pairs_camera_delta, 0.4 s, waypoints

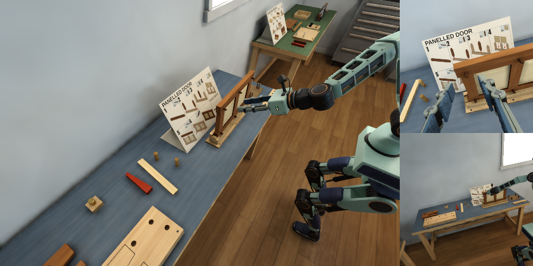R 196 -119 822, -70 -1 71, 57 -61 55, 50. Base. Camera 835, 1 -67 -74

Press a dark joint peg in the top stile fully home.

done
